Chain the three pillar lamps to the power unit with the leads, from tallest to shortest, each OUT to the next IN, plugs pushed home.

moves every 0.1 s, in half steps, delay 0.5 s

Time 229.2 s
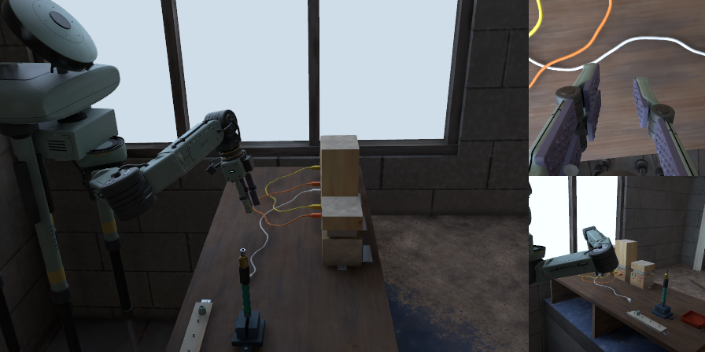C524 R482669577526596495479500402030e423622505

R442512416e389544491
R444514418e394544501
R451514425498502500500e402540507
R458516435498504500500e419534511
R469518452
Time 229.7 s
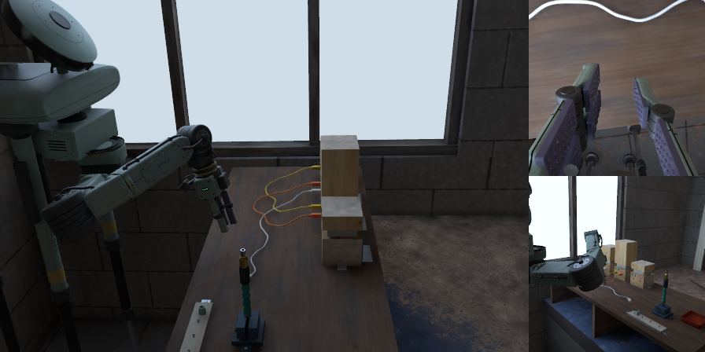C524 R467670554525597494476500403031e393629495

R480518469500504502500
R491510487
R498504496
hold
hold
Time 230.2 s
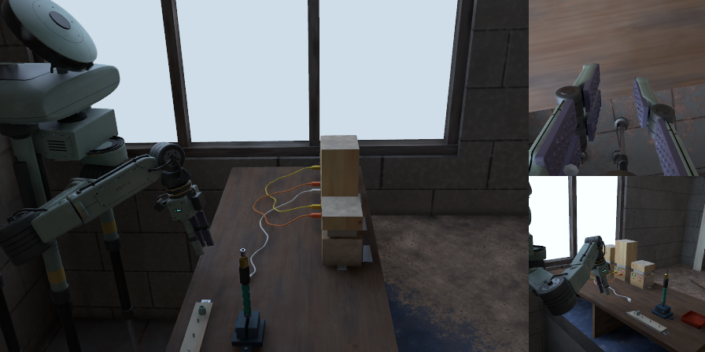C524 R453674534525597493474500404031e365641495

R510498497500508500500
R520498495500516500500
R524498494500526500500
R524498494500532498500
R522498493498536498500
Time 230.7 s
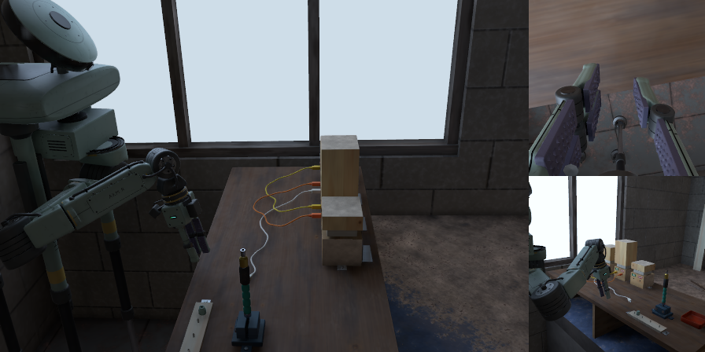C524 R451676532524597493472500404031e360644496

R522500495500536500500
R522498495500536500500e532468498
R522498493500536500500
R522498493500536500500
R524498492500536498500
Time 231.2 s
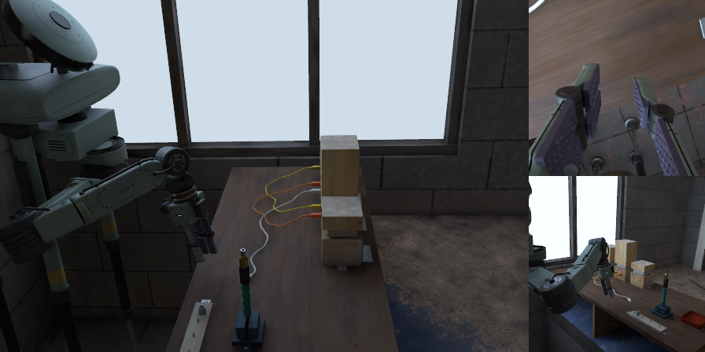C524 R457676530523597488453500412031e366640495

R522498495500536498500
R522498495500536500500
R522498495500536500500e536474504
R522500495500536500500
R522500495498536500500
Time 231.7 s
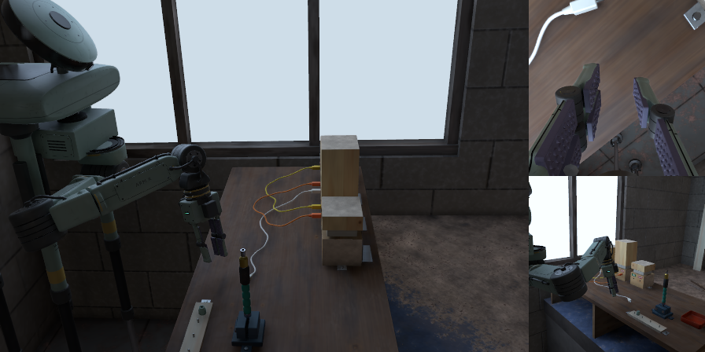C524 R463675528517597481426500433030e375633494

R522500495498536500500
R522498495500536498500
R522498495500536498500
R522500495500536500500e533484508
R522500495500536500500e535484510
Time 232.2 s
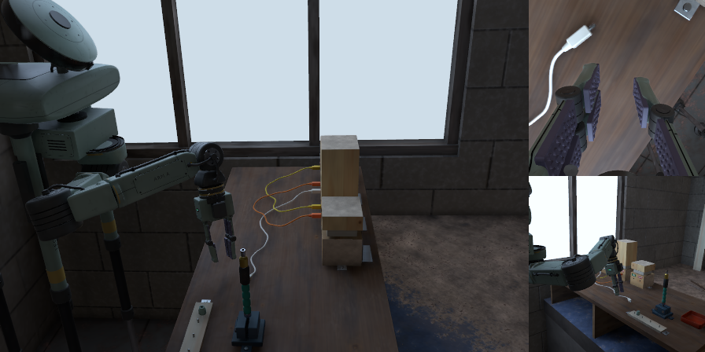C524 R468675527510597476408500462031e385627495

R522498495500536500500e533488508
R522500495500536500500e533490508
R522500495500534498500
R522500495500536498500
R522500495500536500500
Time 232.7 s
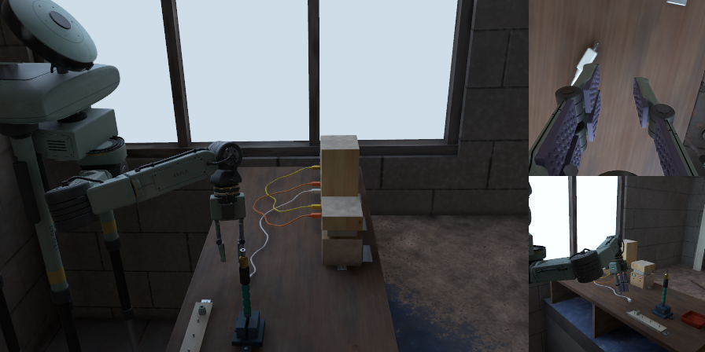C524 R474675525501597474400500495031e395623496

R522502495500534500500
R522506495498530500500
R518508495498524500500
R510506497500514500500
hold
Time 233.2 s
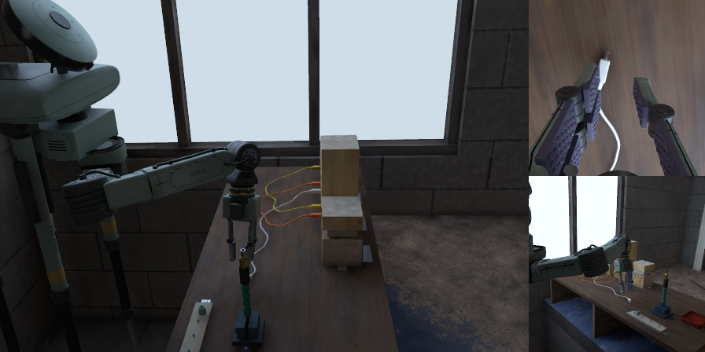C524 R480675524492597476404500529031e403621499

R500498500500500498500
hold
R500504500
R500520500e502504500
R500538498e502512498
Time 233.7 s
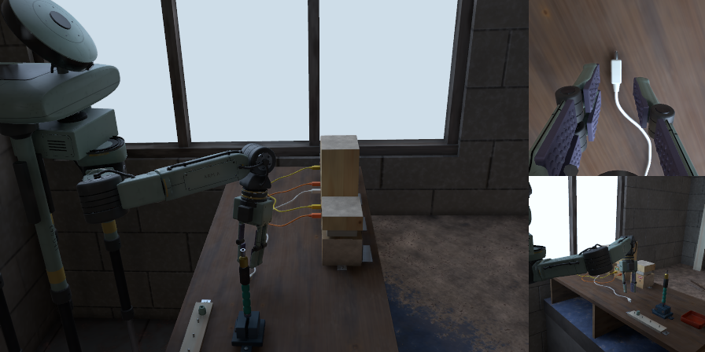C524 R485676522487597478413499549031e410621500

R502542498e502518496
R502540498500500500470e504520496
R500528500e500512496
R500516500
R500506500
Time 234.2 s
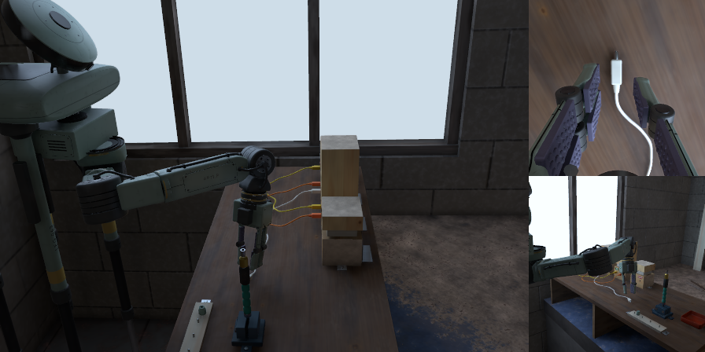C524 R485679522487597477413500549031e410622500

hold
hold
R498484500500492500500
R500468502500484500500
R502462504500476500500
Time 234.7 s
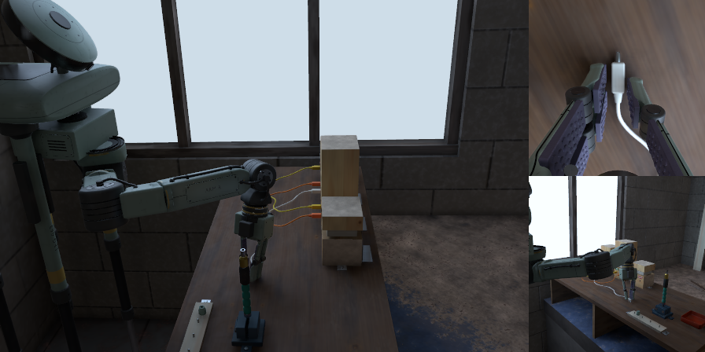C524 R485687522487597477413500549015e410625499

R505466508500468500500
R509470513500462500500
R513474519500462502500
R516478525500464502500e511486507
R518482527500464500500
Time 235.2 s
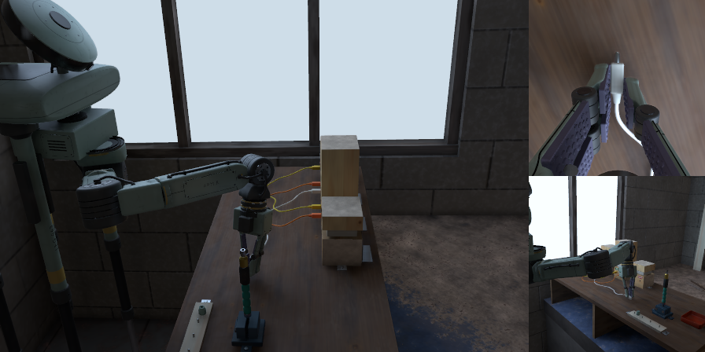C524 R485682522489597476409500542011e409624499

R520486527500464500500
R520490529500462500500
R520492529500464500500
R522492529500464500500
R522494529500462500500e514500505
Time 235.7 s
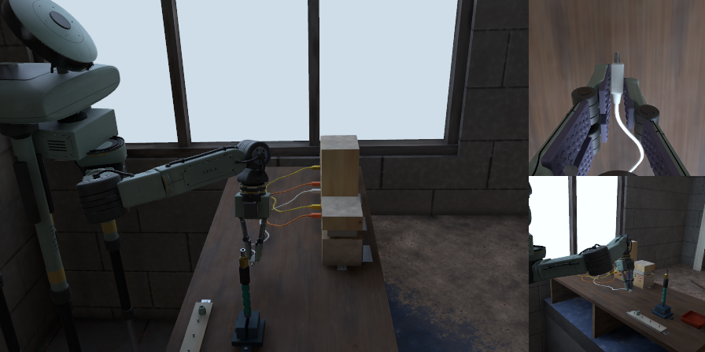C524 R488675527497596474400499509011e410621500

R522496529502462500500e510500503
R522498529502464500500
R522498529500464500500
R524500526500464498500
R526500528500462498500
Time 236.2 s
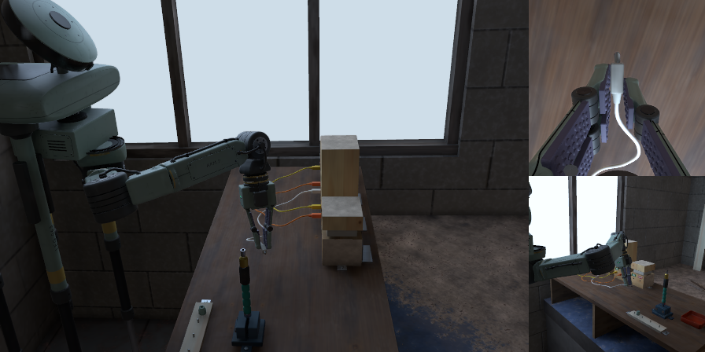C524 R494672535506596474403499474011e414621502

R526502528500462500500
R524502526500464500500e516504507
R526504524500464500500
R526504524500464500500
R528504522500464500500
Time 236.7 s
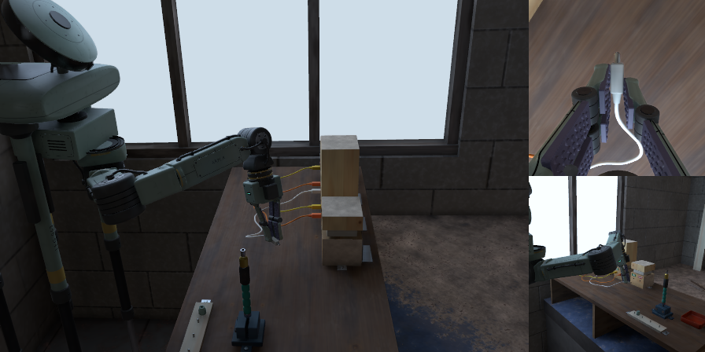C524 R500672543515597479418500442011e418623503

R530506522500462498500
R529508520500462500500
R529508518502462500500e516510507
R531510516502464500500
R531512512500464498500
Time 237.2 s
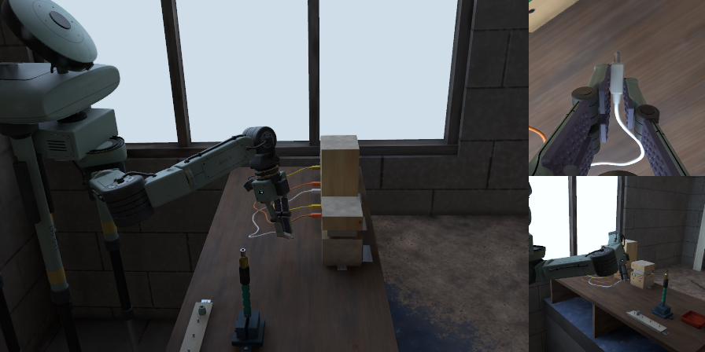C524 R507673550521597485443500418011e423625504

R531512508500468498500
R526510504500476500500
R516506501500486500500
R506502500
hold
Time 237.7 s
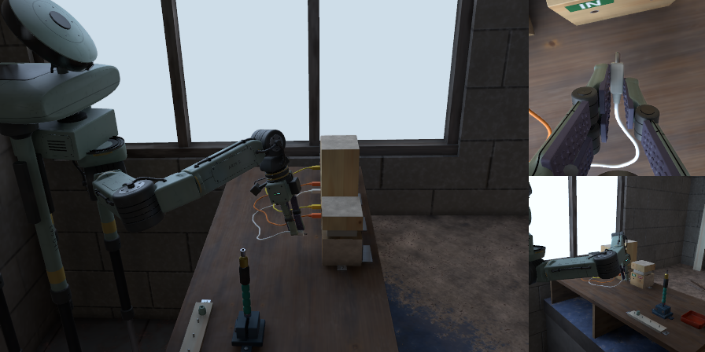C524 R515675554525597494474500403011e427629506

hold
R508500497500498500500
R518500497500494500500
R518500499
R514500499
R512500497
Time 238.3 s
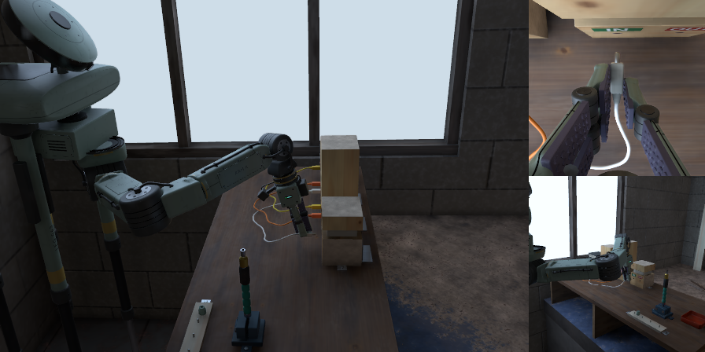C524 R520677555526596497489500401011e430633507

R512500497500500498500
R514500499
R516500499
R522500499500500496500e506492506
R524500498500500494500e504496504
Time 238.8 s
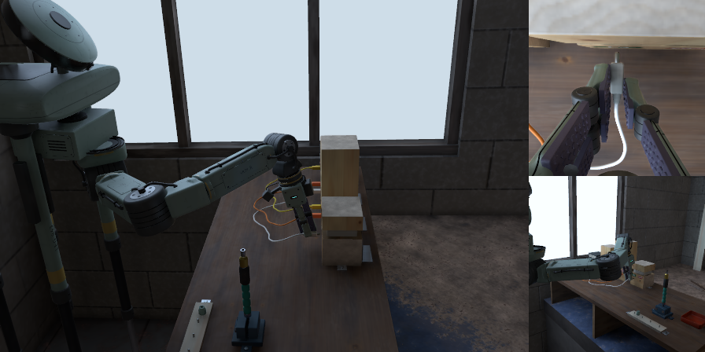C524 R523677555526597498492500400011e432633508

R520500497
hold
hold
R508500499500500496500
R498500500500500498500
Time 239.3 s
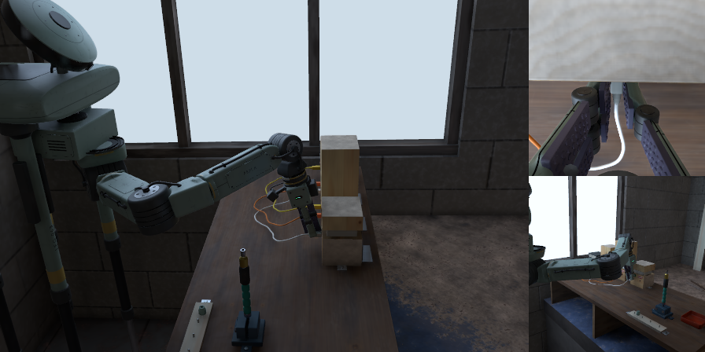C524 R526677554526597498492500400011e434633509

R496500500
hold
R498500500500500502500
hold
hold
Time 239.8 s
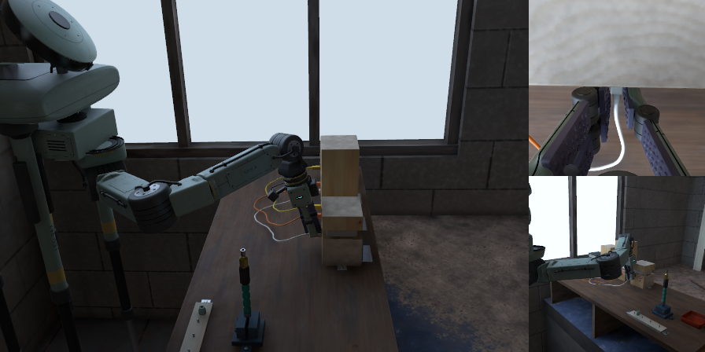C524 R526677554526597498493500400011e434633509

R498500500500500500510
R498500500500500500509
hold
hold
hold
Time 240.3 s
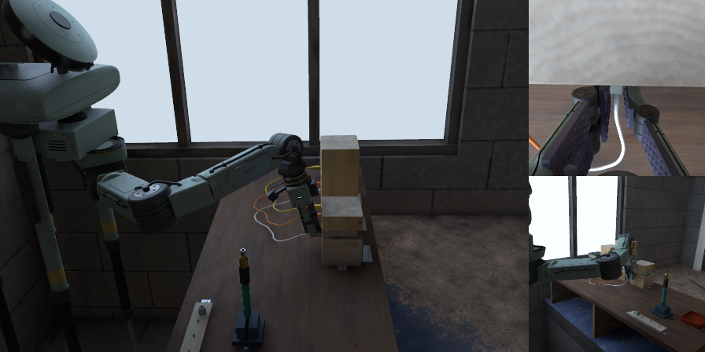C524 R526677554526596498493500400011e434633509

hold
R488482501
R474464504500500500540
R460448509500494500540
R449440517500484500540e471468490
R439436524500478502540
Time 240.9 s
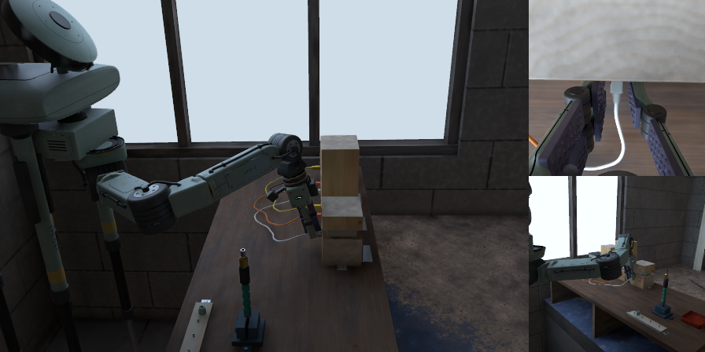C524 R526677554526596498493500400020e434633509

R434434534500476502540
R433440543500478502540
R431442547500476502540e480472497
R433444549500476502540
R433446553500476502540
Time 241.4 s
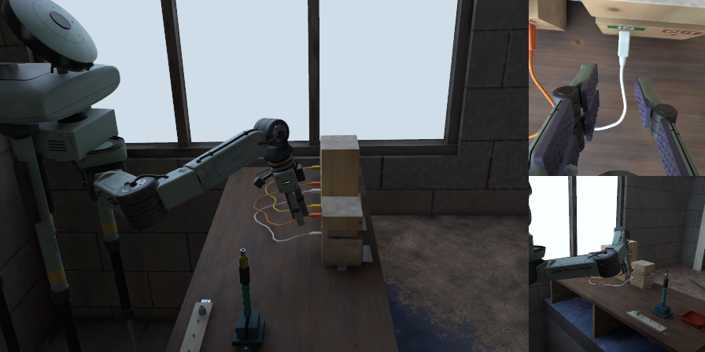C524 R516665557527596500500500400038e429628507

R443456548500476502540
R453464539500476502533
R474480524
R491494509
hold
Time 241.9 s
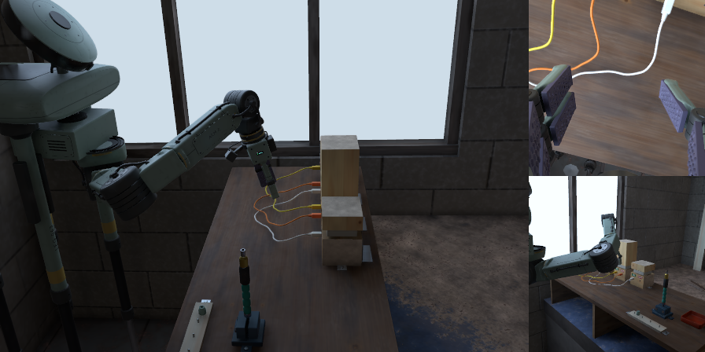C524 R498649569526596505522500402082e423621505

R500500500500498500500
hold
hold
hold
hold
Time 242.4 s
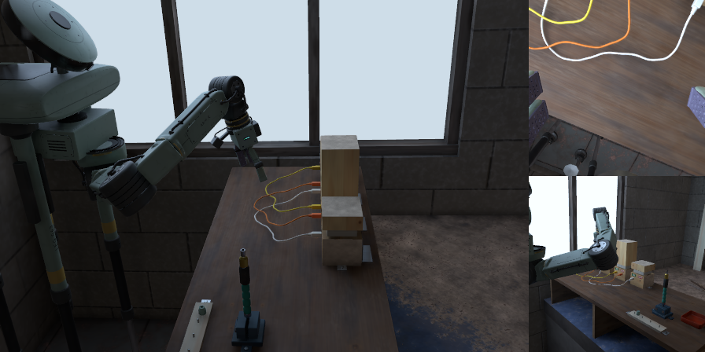C524 R490642576524597508534500406120e423619506

hold
hold
hold
hold
hold
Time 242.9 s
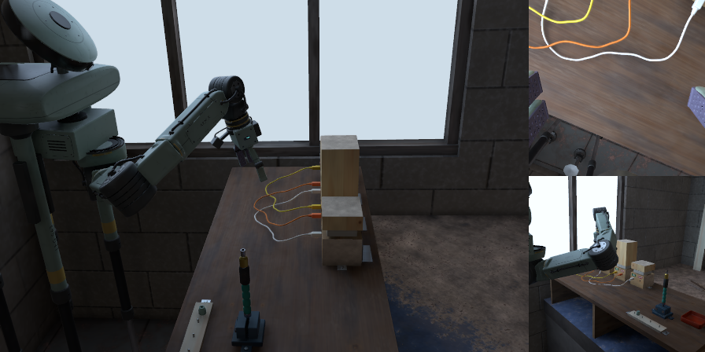C524 R490642576524597509535500406120e423619506

hold
hold
hold
hold
hold
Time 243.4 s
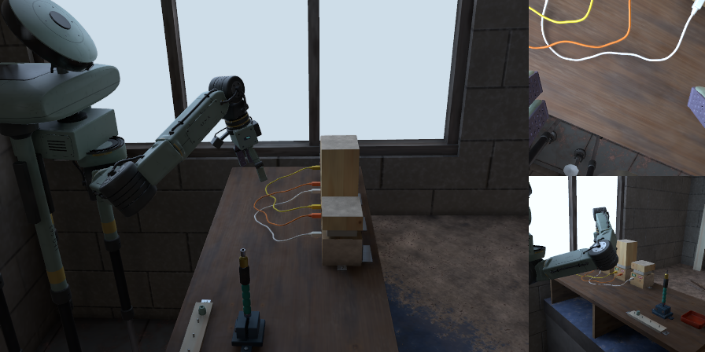C524 R490642576524597509535500406120e423619506

done
